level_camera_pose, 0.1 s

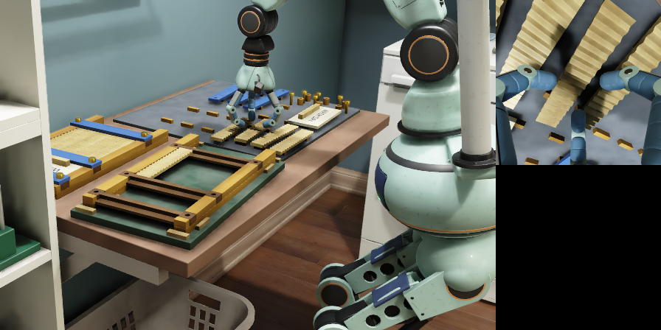R 34 513 1526, 0 100 0, -90 0 43, 51, tips 0 -34 135, 29 17 135, -29 17 135. Base. Camera 550, 2 38 93, 100 -4 0
R508628631500600500410500543051t500500500i500500500m500500500 B500500500

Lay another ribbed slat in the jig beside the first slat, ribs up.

R508629631500600500410500543051i499501499
